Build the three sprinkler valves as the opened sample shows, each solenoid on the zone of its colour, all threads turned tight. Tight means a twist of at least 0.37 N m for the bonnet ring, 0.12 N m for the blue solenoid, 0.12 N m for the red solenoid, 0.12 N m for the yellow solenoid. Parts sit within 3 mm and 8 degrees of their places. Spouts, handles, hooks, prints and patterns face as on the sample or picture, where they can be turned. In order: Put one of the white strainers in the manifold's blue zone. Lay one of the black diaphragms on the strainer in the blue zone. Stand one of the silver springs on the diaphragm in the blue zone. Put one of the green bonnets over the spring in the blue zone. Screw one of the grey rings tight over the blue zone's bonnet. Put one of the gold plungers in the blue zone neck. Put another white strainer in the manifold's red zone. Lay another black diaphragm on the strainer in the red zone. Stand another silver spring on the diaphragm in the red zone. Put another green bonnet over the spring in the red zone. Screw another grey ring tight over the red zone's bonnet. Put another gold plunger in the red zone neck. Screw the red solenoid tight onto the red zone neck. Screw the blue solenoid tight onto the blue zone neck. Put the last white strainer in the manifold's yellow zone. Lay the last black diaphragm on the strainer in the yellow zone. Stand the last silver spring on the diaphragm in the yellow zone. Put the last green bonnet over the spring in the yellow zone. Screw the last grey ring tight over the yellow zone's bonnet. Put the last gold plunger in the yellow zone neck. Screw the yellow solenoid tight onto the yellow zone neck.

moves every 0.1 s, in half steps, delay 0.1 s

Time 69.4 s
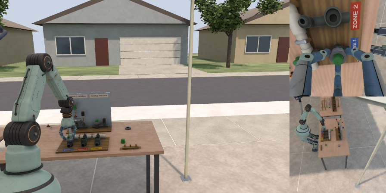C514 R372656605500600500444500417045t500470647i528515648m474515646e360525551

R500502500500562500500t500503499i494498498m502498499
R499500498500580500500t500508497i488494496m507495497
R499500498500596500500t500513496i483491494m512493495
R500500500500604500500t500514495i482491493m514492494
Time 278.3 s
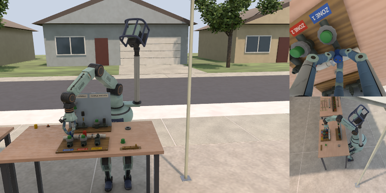C514 R369652619500600500438500578020t500483646i518503646m490514646e404551689

hold
Rt501509496i482500493m509485493
Rt500503499i494500498m503495498
Rt500499500i501501500m499501500
Rt500497500i503502500m497501500
Rt500495500i504504500m495502500
Rt500493500i505507500m491501500
Ri502507500m491499500
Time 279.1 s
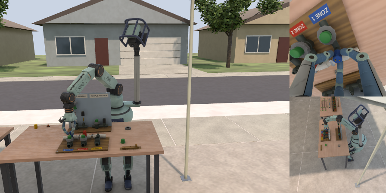C514 R369652619500600500438500578027t500479647i521505646m486516646e404551689

Rt500497500i500506500m493498500
R500498500m497497500
R500494500
R500486500i500501500
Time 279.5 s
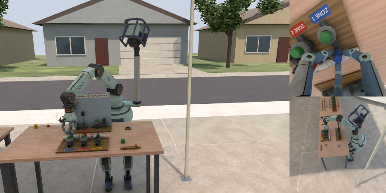C514 R369651619500600500438500578035t500474647i522512646m479513646e404551689

R500468503500498500500
R500448507500496500500
R497424524500492500500
R495408541500488500500
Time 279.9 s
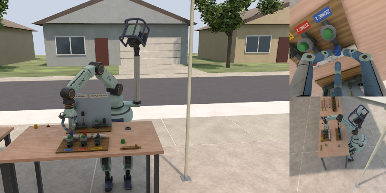C514 R369640621500600500435500576035t500474647i522512646m479513646e405545694

R494400553500484500500
R494400561500480500500
R493400566500476500500
R492402567502472499500
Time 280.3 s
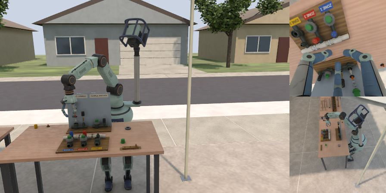C514 R367621632500600499426501568035t500474647i522512646m479513646e408533704

R493402569502466499500
R493402569500462500500
R491404573500460500500
R490410579500456500500
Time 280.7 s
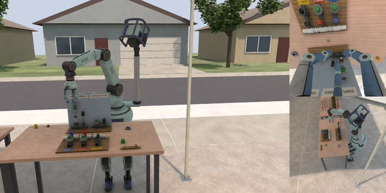C514 R365596649500600498409501543035t500474647i522512646m479513646e415520722

R489420589501450502500
R488432597501444502500
R487446605500440500500
R487462613500436500500
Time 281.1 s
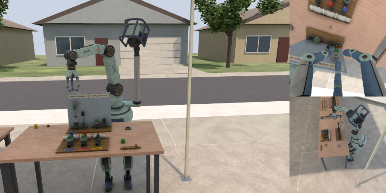C514 R363582667500600496400500508035t500474647i522512646m479513646e421515733

R488484617501432502500
R488502617501430502500
R487530610501430502500
R487556595500434503500
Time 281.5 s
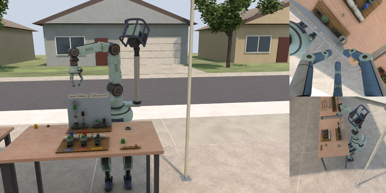C514 R360581695500600495412498453035t500474647i522512646m479513646e433511746

R489584571500440503500
R493604549501444502500
R495618528501446502500
R498618511500452503500
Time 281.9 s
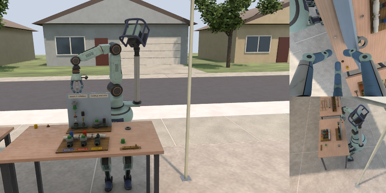C514 R358602707501600494440496420035t500474647i522512646m479513646e433511746

R500620503498456504500
R500620500498460504500
R500622500500464503500
R500616500500470503500
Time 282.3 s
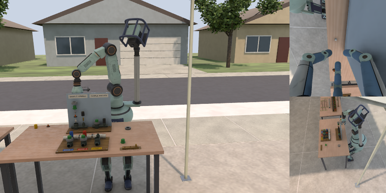C514 R358630707501600494467495406035t500474647i522512646m479513646e421513739

R500612500500476503500
R503610500498478501500
R500588500498482501500
R500568500498486501500
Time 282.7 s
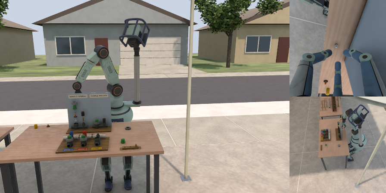C514 R358651707501600494482494402035t500474647i522512646m479513646e409517731

R500540500498492501500
R500520500498496501500
hold
hold
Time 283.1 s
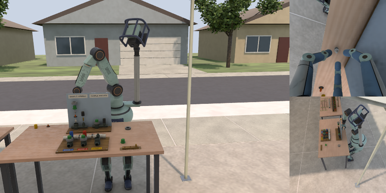C514 R358659707501600493488493401035t500474647i522512646m479513646e402521726

R500500500
hold
R500500500500498500500
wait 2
R500502500t500505500i496498500m504497500
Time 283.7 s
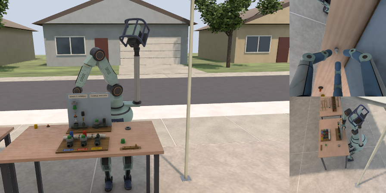C514 R358659707501600493489493401035t500474647i522512646m479513646e401521726

R500506500
R498514501t500505500i496498500
R497520502t500505500i496498500m504498500
R498520501t500503499i497498499m503498499
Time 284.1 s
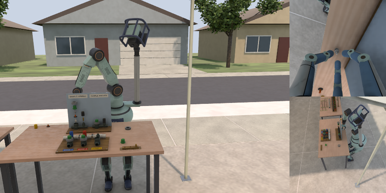C514 R358661708501600493489493401025t500479647i518510646m482510646e400522725

R500518500t500507497i492495496m508495496
R500512500t500502499i497499499m502499499
R500508500t500506498i493496497m507496497
Rt500508497i490495495m510495495
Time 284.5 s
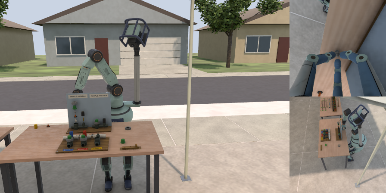C514 R358664708501600493489493401013t500485645i513507644m488507644e397524723

Rt500499501i500500501m500500501
Rt500494503i506503504m494504504
Ri509505505m491505505
Ri505503503
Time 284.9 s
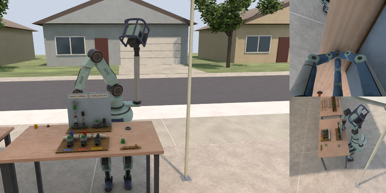C514 R358665708501600493489493401013t500484646i512507645m488507645e397525723

Rm498501500
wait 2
Rt500506499i494497499m504498500
Rt500506500
hold
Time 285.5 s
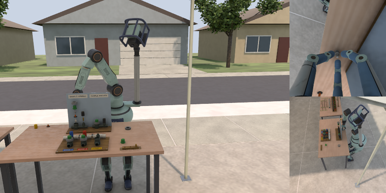C514 R358665708501600493489493401016t500485647i514508647m486508646e397525723

Rt500505500i495497500m504498500
Rt500505500m504498500
Rt500505500i496497500m504497500
Rt500505500i495497500m504497500
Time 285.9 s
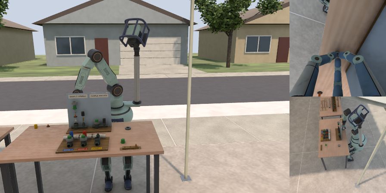C514 R358665708501600493489493401005t500490647i509505647m490506647e397525723

Rt500500499i499499500m504497500
Rt500503498i496497497m503498498
Rt500505497i493496495m506497496
R500498500m505498496
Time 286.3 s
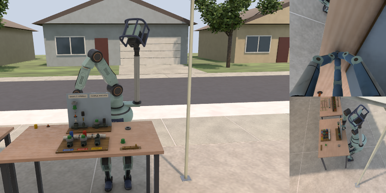C514 R358665708501600493489493401002t500491647i508504647m492504647e397525723

R500492500i495497497m504498497
R500476500
R500454500t500504498
R500428500
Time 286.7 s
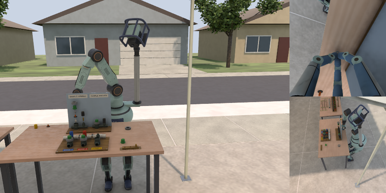C514 R358661708501600493489493401001t500492647i507504647m492505646e401522726

R500404500
R500390500t500505498i495496497m505497498
R500384500
R498380501m505497497
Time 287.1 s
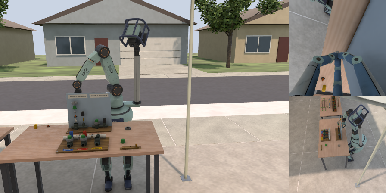C514 R358639707500600492489493401001t500492647i507504647m492505646e417514737

R500378500
R500376500
R499378498502502499500
R501380492
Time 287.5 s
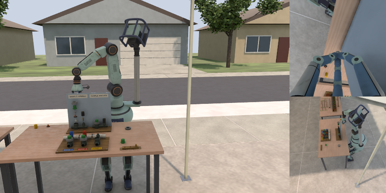C514 R358612708500600493489493401001t500492647i507504647m492505646e431511745

R509384481
R521396463
R533418440
R547440418
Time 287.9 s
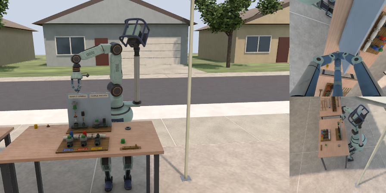C514 R361588702500600493488493401001t500492647i507504647m492505646e437510748

R555466405
R557490398
R559506394
R560520391497498500500
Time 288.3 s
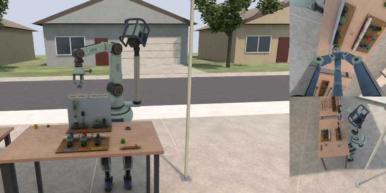C514 R374581681500600494488494401001t500492647i507504647m492505646e433510747

R558532395
R557546401
R555558402
R553568406
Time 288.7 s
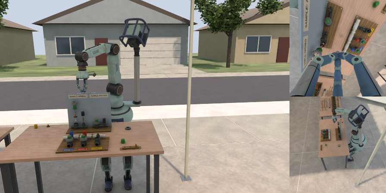C514 R386589659500600494489494401001t500492647i507504647m492505646e427513737

R551576412
R548584416
R546586420
R546588420
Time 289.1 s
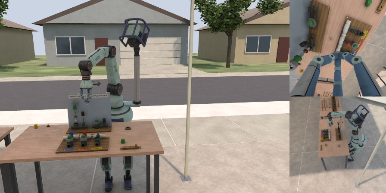C514 R397605640500600494489494401001t500492647i507504647m492505646e424519722

R546588420
R546588420
R545588421
R543592425
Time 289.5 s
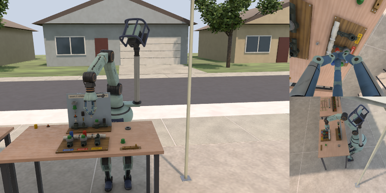C514 R407624623500600494488494401001t500492647i507504647m492505646e424530704

R539590431
R534586444
R525576460
R514556478
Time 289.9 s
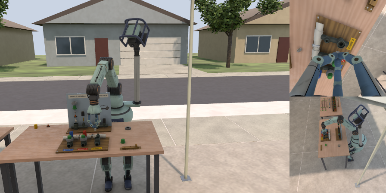C514 R414640611500600494489494401001t500492647i507504647m492505646e425540694

R505532489
R500516497t500505497i494496497m505498498
hold
hold
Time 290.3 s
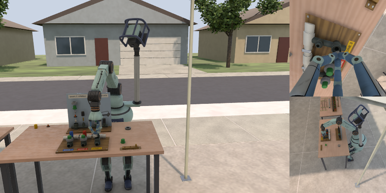C514 R416648608501600493489493401001t500492647i507504647m492505646e425545689

hold
hold
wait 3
R502502503
R503506505
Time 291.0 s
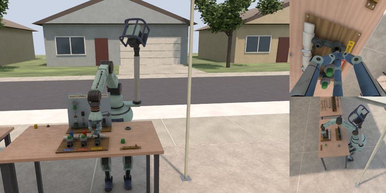C514 R416648608501600493489493401001t500493646i507504647m492505646e425545689

R505514504
R504520502
R500524500
R498522501
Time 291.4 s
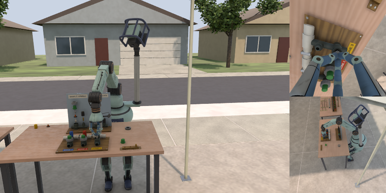C514 R417652609501600493489493401001t500493646i507504647m492505646e425546688

R500516500
R500510500
hold
hold
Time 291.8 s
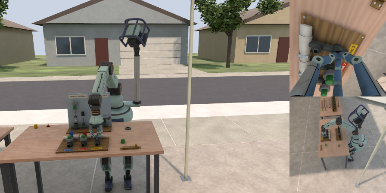C514 R417655609501600493489493401001t500493646i507504647m492505646e425547688

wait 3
Rt500502499i497498498m503498499
Rt500499500i499500500m501500500
Rt500498500i502501500m498501500
Rt500496500i504502500m496502500
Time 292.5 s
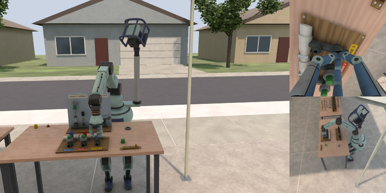C514 R417655609501600493489493401003t500491647i508505647m491505647e425547688

Rt500489499i510506499m490506499
Rt500488500m492505500
Rt500487500i507503500m495503500
Rt500490501
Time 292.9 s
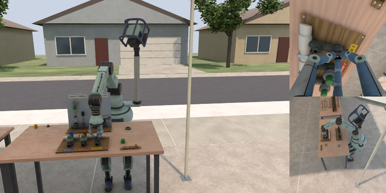C514 R417655609501600493489493401020t500483645i515509646m484510646e425547688

R500500500t500498501i501500500
R500494500t500503501
R498480501
R492460503
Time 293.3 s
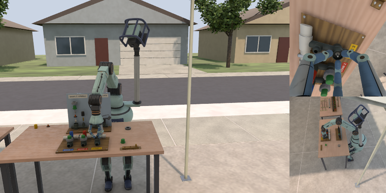C514 R417654609501600493489493401025t500479647i517510646m483510646e425546688

R474446511
R445442522
R420448532
R402462538
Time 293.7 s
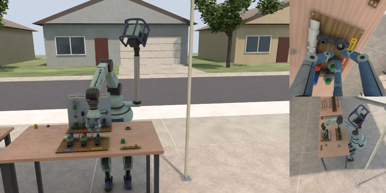C514 R408642612501600493489493401024t500480647i517510646m483510646e421539695

R393476542503500500500
R389486545
R389488545
R389488545
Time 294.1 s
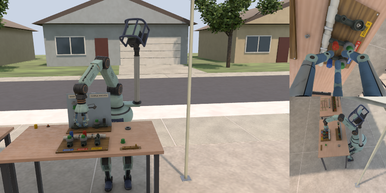C514 R384637622501600494489494401023t500480647i517510646m483510646e412536699

R388490546
R389490545503500500500
R388490543
R388490543504500502500
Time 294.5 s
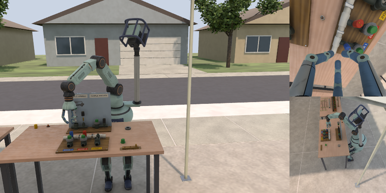C514 R360635632501600494489494401023t500480647i517510646m483510646e402537702

R390490546
R395490553
R401490561501502502500
R402488570503502500500
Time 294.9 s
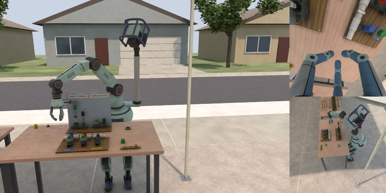C514 R336632643501600496489496401023t500480647i517510646m483510646e391540706

R410488577503500500500
R417490584
R427490591504500502500
R433488599
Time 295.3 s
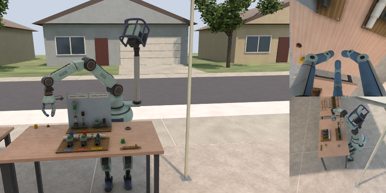C514 R318630658501600496489497401023t500480647i517510646m483510646e384540710

R438490603
R442492605
R444500604503500500500
R446518600
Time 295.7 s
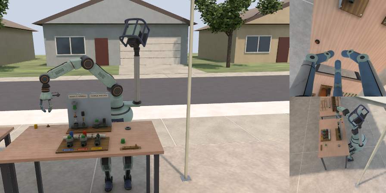C514 R303628684500600498488498401023t500480647i517510646m483510646e377538721

R452544588503500500500
R461570572
R472590550
R484604529
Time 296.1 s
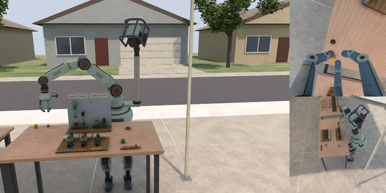C514 R293639701500600499489499401023t500480647i517510646m483510646e368543726

R493596515
R500578503501500502500
R500556500
R500530500
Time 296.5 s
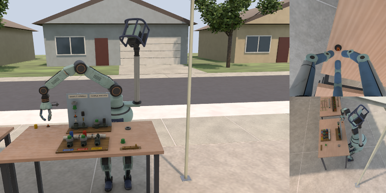C514 R292659704500600500488500401023t500480647i517510646m483510646e363550724

R500512500
hold
hold
R500500500
hold
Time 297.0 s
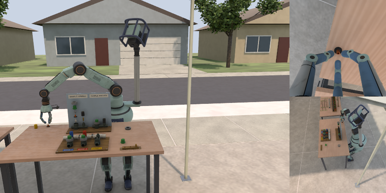C514 R291661704500600500488500401023t500480647i517510646m483510646e362551724

hold
R502502499
R500506497
R499514498
R498520497
R499520498
